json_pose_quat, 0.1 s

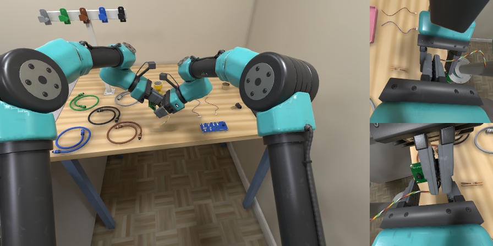R 682 78 127, -1 84 -55, 100 1 -1, 56. L 699 81 163, 0 -78 -63, -100 1 -1, 4. Camera 54 -3 608, 74 -3 -67, -4 -100 0
{"right": {"position": [0.682, 0.078, 0.127], "rotation": [0.340, -0.619, -0.625, -0.332], "gripper": 0.056}, "left": {"position": [0.699, 0.081, 0.163], "rotation": [0.301, 0.634, -0.643, 0.306], "gripper": 0.004}}

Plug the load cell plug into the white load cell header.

{"right": {"position": [0.684, 0.073, 0.132], "rotation": [0.337, -0.620, -0.621, -0.342], "gripper": 0.016}, "left": {"position": [0.699, 0.084, 0.161], "rotation": [0.298, 0.638, -0.643, 0.301], "gripper": 0.000}}
